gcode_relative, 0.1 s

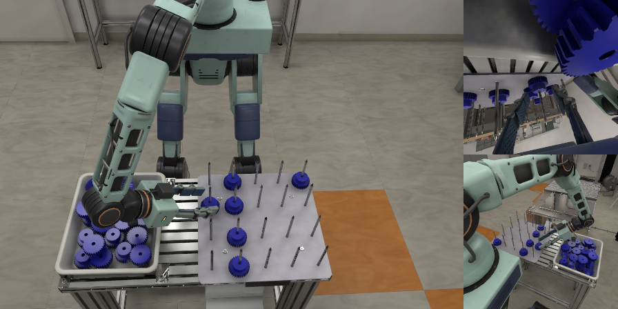R 426 -18 53, -40 71 -57, -87 -49 -1, 57. Base. Camera 958 -6 871, -64 6 -76, 5 100 4

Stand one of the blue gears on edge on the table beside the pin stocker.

G91 G1 X2.2 Y-24.4 Z11.1 A-0.2 B-0.2 C-3.4 S56.8
